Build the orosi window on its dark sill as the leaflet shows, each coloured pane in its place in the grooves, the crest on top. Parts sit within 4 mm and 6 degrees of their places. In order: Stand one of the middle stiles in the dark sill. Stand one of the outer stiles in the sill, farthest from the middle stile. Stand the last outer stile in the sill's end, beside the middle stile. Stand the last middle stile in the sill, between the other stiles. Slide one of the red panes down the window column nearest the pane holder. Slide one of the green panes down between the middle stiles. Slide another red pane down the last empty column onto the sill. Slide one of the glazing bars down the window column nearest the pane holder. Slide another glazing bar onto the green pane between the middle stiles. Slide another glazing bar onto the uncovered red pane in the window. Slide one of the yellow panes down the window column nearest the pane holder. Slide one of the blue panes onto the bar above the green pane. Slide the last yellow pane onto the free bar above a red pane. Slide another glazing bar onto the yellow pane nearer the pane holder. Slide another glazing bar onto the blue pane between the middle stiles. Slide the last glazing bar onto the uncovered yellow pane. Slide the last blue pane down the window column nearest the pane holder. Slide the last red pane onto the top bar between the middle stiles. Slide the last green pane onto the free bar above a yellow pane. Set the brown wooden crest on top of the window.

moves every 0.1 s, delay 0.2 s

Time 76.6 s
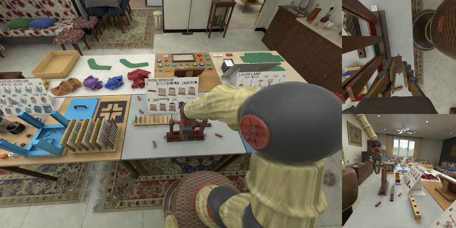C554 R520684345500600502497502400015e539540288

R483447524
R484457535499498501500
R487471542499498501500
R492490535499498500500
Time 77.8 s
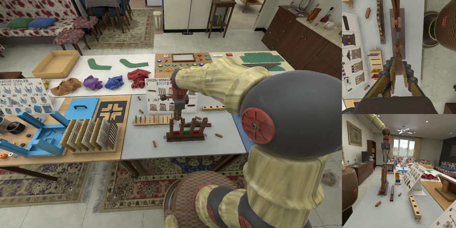C554 R510658364500600501503501400015e538537289

R500511503
R501516503
R500520502
R500529502
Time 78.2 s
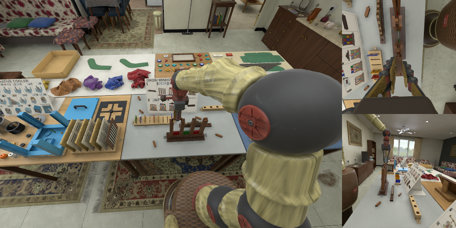C554 R510661365499600500503500400015e538537290

R500538501
R501545501
R501548501
R501549501
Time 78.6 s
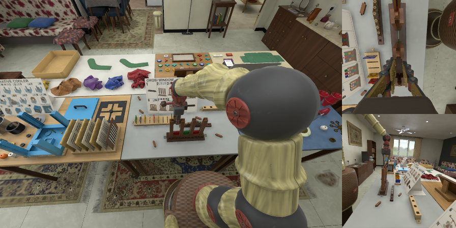C554 R510673365499600500503500400015e536540296

R500547502
R500538502
R501527501
R501514501
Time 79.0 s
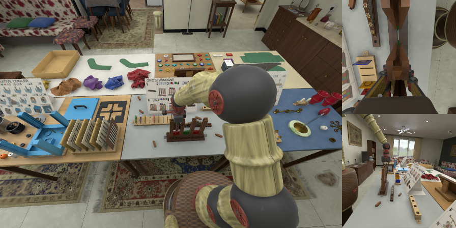C554 R510693364499600500503500400015e533547306

R501506501
hold
hold
hold
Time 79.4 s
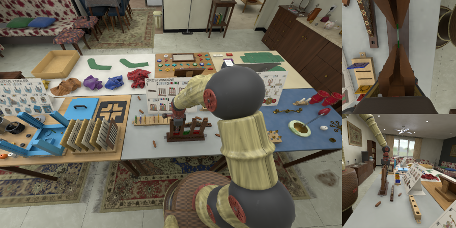C554 R510698364499600501503501400015e531550310

hold
hold
R500501502500500500513
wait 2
R501501501
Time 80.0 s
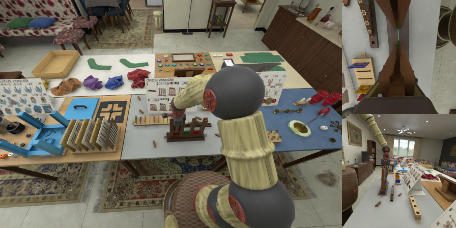C554 R510698364499600501503501400015e531550310

hold
hold
R500497502
R500489502
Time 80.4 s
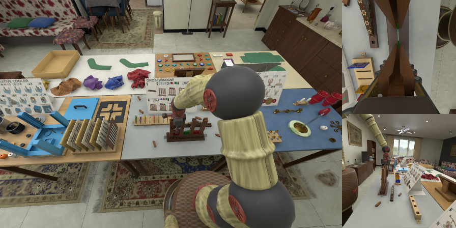C554 R510698364499600501503501400028e531550310

R500477502
R501465501
R501456502
R501452502499500500500
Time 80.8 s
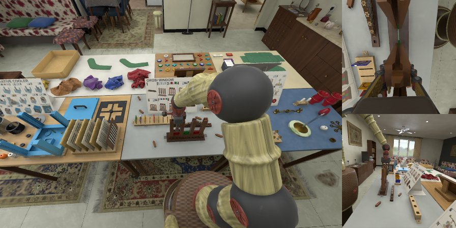C554 R510691364499600501503501400028e532548307

R501451502
R500451502
R502454504
R506459510499501500500
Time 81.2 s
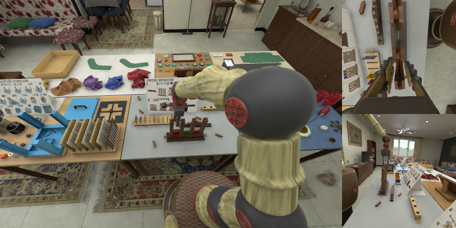C554 R510671364499600501503501400028e536541296

R514472520499504500500
R526491536499508500500
R536513545499511499500
R541532545499512499500
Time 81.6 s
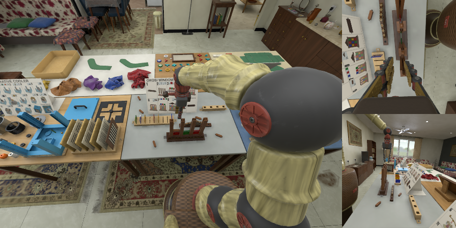C554 R514656369499600501499501400028e538537291

R541543539500512499500
R541548534500512499500
R541549532501512499500
R540551531501511499500
